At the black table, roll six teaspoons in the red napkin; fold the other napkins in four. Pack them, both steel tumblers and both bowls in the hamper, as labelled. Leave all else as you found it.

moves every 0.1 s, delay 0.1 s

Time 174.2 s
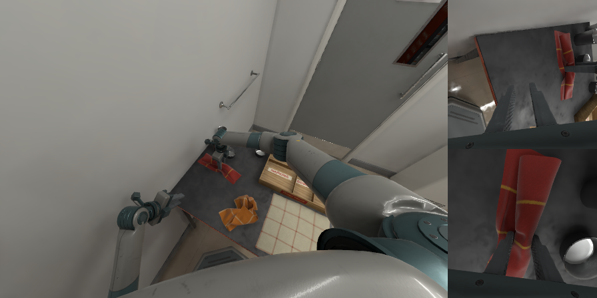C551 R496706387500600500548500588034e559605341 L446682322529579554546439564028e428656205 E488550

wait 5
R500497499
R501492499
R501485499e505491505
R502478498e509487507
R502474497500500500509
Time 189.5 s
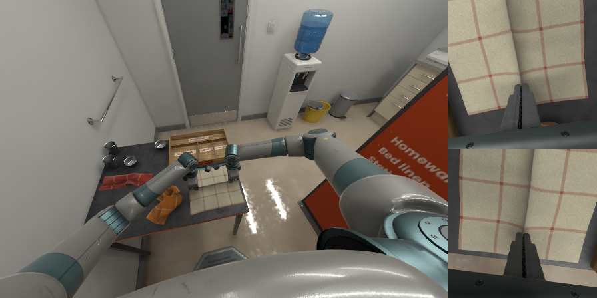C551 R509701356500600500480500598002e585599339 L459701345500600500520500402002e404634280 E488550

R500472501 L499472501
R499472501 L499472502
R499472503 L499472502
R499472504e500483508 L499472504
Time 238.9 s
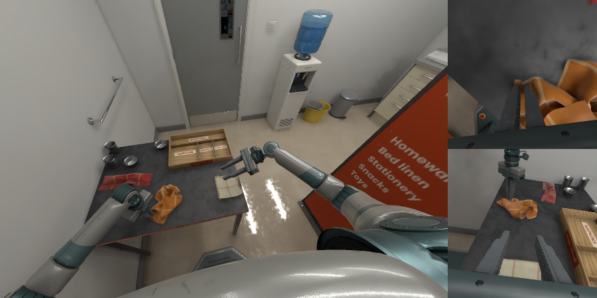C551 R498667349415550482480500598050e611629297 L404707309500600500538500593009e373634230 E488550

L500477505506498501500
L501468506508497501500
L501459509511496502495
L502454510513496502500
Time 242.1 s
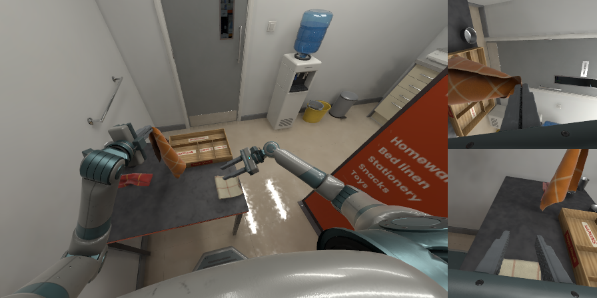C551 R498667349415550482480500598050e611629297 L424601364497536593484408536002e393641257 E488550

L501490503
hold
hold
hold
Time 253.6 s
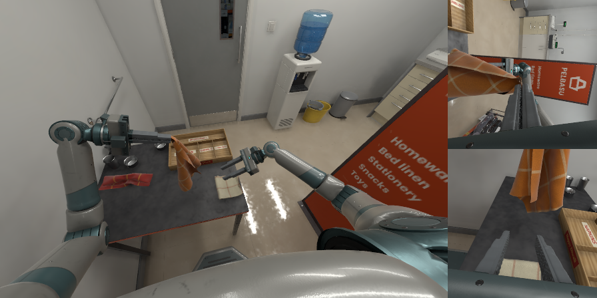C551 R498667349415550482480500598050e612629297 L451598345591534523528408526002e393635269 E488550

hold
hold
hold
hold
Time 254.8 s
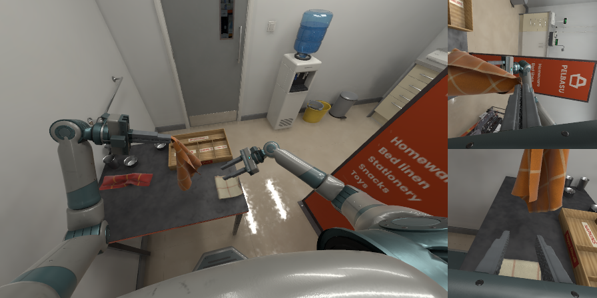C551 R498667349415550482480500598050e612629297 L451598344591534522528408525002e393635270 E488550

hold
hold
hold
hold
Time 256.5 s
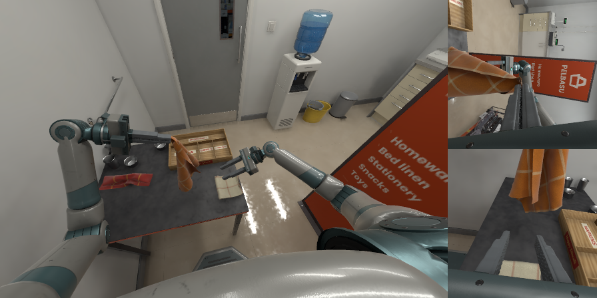C551 R496666349415549482480500598047e611629297 L451598344591534522529408525002e393635270 E488550

R470484499499500507500
R469483499499500507500
R471484499499500507500
R473485499499500506497
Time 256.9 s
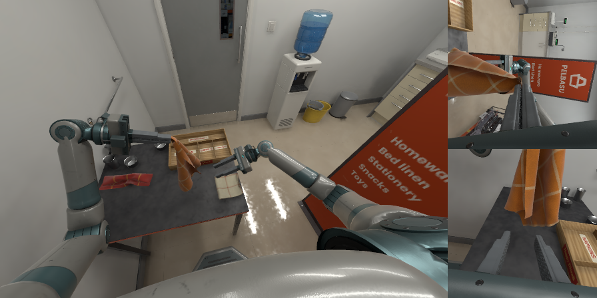C551 R487661349411543482480500598047e605632299 L451598344591534522529408525002e393635270 E488550

R476487499499500505500
R480488499499501505500
R484490499
R488493499499500503500
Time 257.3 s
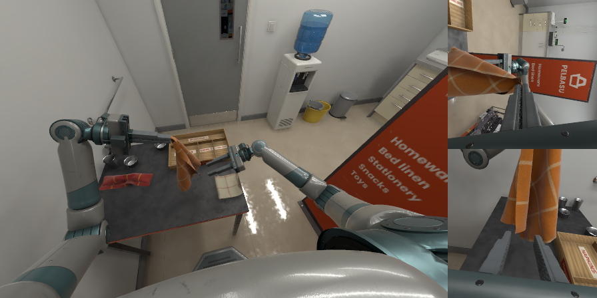C551 R479657349409537481480500598044e599635300 L451598344591534522529408525002e393635270 E488550

R493495499
R497498499500500501500
hold
hold
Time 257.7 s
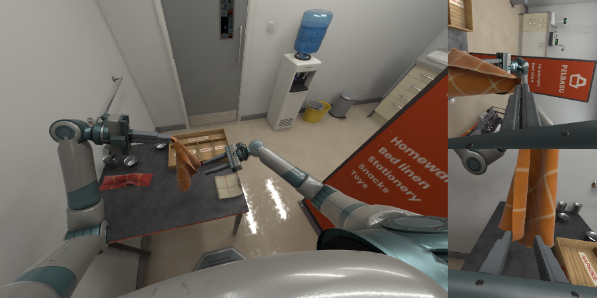C551 R475655349408534481480500598044e597635300 L451598344591534522528408525002e393635270 E488550

hold
R500499499
hold
hold
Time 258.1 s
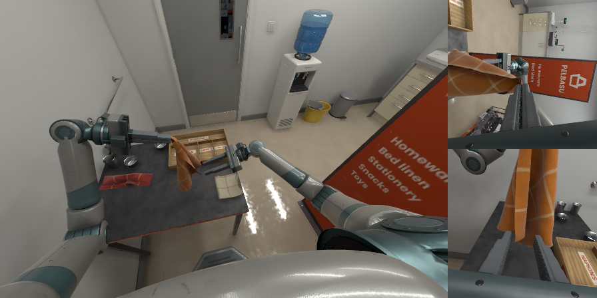C551 R475656349408534482480500598044e597636300 L451598344591534522528408525002e393635270 E488550

hold
hold
hold
hold
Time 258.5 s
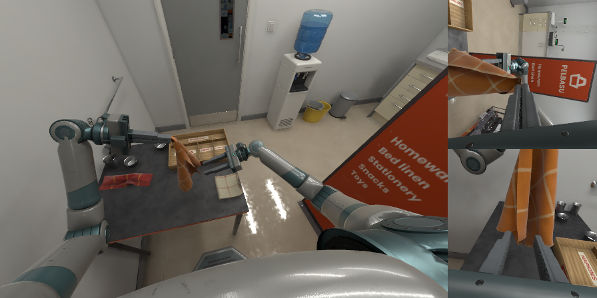C551 R475656349408534481480500598044e597636300 L451598344591534522528408525002e393635270 E488550

hold
hold
hold
hold
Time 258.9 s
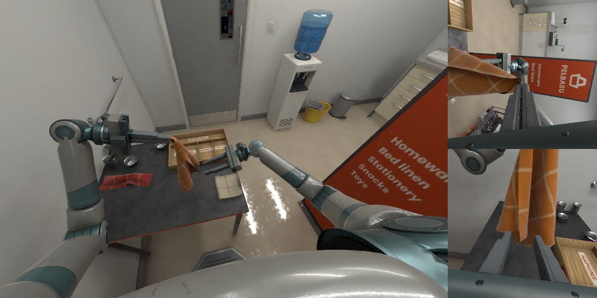C551 R475656349408534481480500598044e597636300 L451598344591534522528408525002e393635270 E488550

hold
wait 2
R496501497500500500503
R492503494500500500506
R488505492
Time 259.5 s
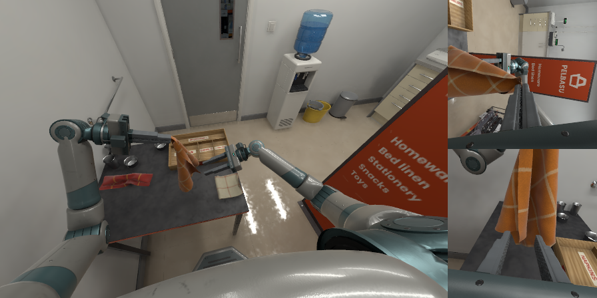C551 R475656349408534481480500598050e597636300 L451598344591534522528408525002e393635270 E488550

R487506492
R487506493
R488505495
R489504496
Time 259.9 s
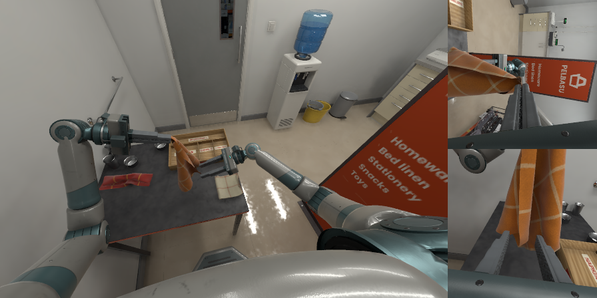C551 R470658347408534481480500598050e594637299 L451598344591534522528408525002e393635270 E488550

R489503497
R489503497
R490503497
R493502497
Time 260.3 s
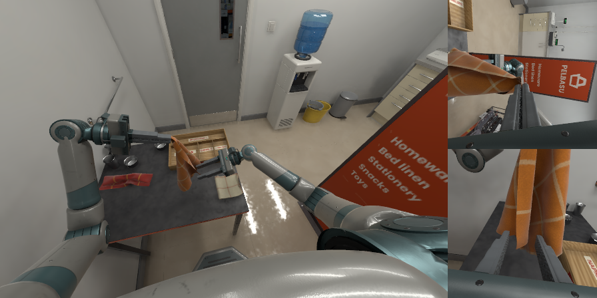C551 R467659346408534481480500598050e591638299 L451598344591534522528408525002e393635270 E488550

hold
hold
R500499499500500500475
hold
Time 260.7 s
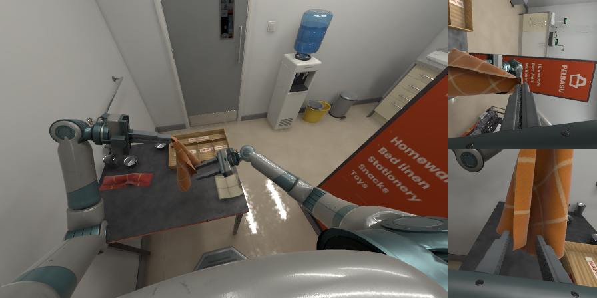C551 R465660345408534481480500598049e590639299 L451598344591534522528408525002e393635270 E488550

hold
hold
R500499499500500500475
hold
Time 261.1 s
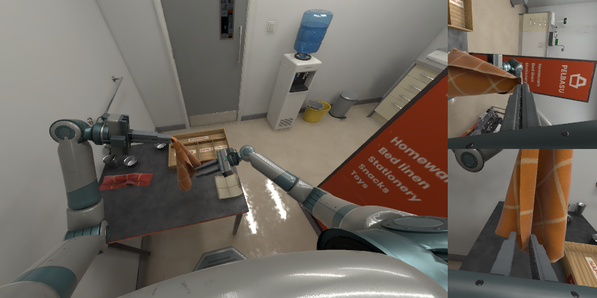C551 R465660345408534481480500598012e589639300 L451598344591534522528408525002e393635270 E488550

hold
hold
hold
hold
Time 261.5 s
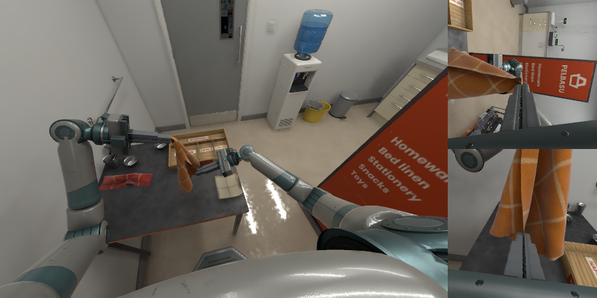C551 R465660345408534481480500598002e589639300 L451598344591534522528408525002e393635270 E488550

hold
hold
hold
hold
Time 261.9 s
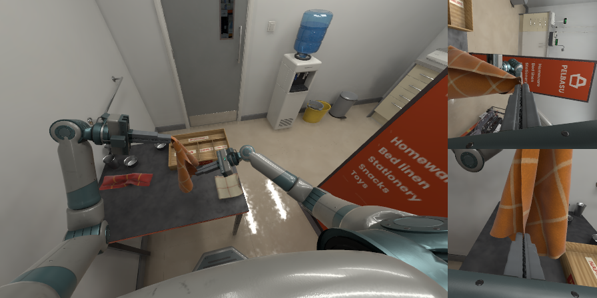C551 R465660345408534481480500598002e589639300 L451598344591534522528408525002e393635270 E488550

hold
hold
hold
hold
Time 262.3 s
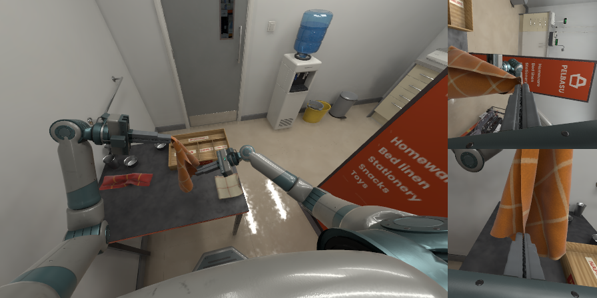C551 R465660345408534481480500598002e589639300 L451598344591534522528408525002e393635270 E488550

hold
hold
hold
hold
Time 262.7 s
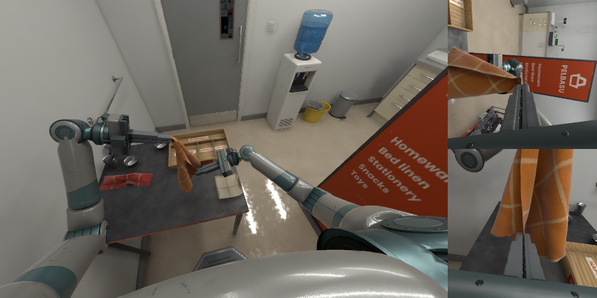C551 R465660345408534481480500598002e589639300 L451598344591534522528408525002e393635270 E488550

hold
hold
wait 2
R501498499501500499500 L499500499500498501500
R501497500502501498500 L497500500500497501500
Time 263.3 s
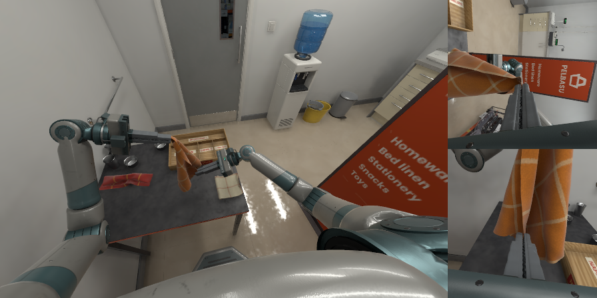C551 R465660345408534481480500598002e589639300 L451598344591534522528408525002e393635270 E488550

R501496502504502497500 L494500500499495501500
R501496503505502496500 L492500500499494501500
R501495504505503495500 L490501500499492502500
R501494504505503494500 L489501501499491503500
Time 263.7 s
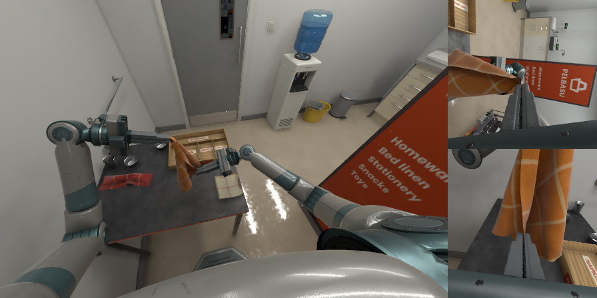C551 R465659346409538484482497598002e591638300 L449598345590535526528408528002e392635268 E488550

R501494504506503493500e506490511 L488502502498490503500
R502493504507503492500 L487502502498490503500
R502492505508504492500 L486503501497489503500
R503491506508504492500 L484504501497488503500
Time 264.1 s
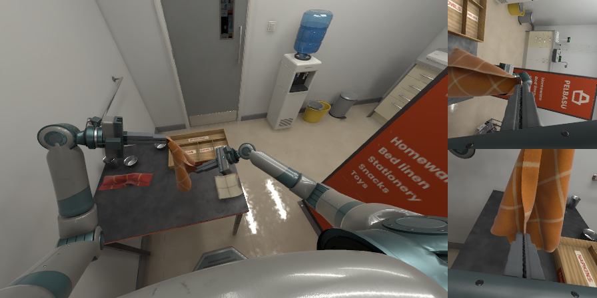C551 R466658348412546490485492599002e593635303 L445599346585539535528410532002e390636265 E488550

R502490506508504492500 L483504501497487504500
R503488507508505491500 L482505502497487504500
R503488507509505490500 L481505502497486504500e496502491
R504488507509505489500 L481506502497486504500
